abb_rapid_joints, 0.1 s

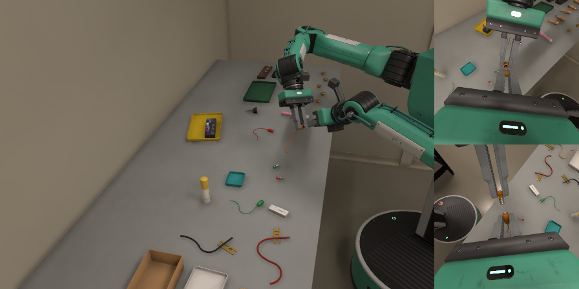R joints 118 78 -110 118 118 -59 130, 518 -299 183, 26 59 -77, 97 -17 20, 13. L joints 88 7 -78 93 95 -50 158, 518 -246 216, -2 -79 -61, -97 17 -19, 9. Torso joints 536. Camera 1309 458 832, -43 -71 -55, -83 55 -7
T_ROB_R: MoveAbsJ [118.1,78.1,-110.1,118.2,118.0,-58.7,130.3], vmax, fine, tool0;
T_ROB_R: g_MoveTo 13.0;
T_ROB_L: MoveAbsJ [88.1,7.3,-77.7,93.0,94.8,-49.7,158.2], vmax, fine, tool0;
T_ROB_L: g_MoveTo 9.3;
Set_torso [536.3];

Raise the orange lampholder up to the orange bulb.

T_ROB_R: MoveAbsJ [119.3,77.6,-110.9,118.7,118.1,-58.0,131.3], vmax, fine, tool0;
T_ROB_R: g_MoveTo 0.0;
T_ROB_L: g_MoveTo 0.3;
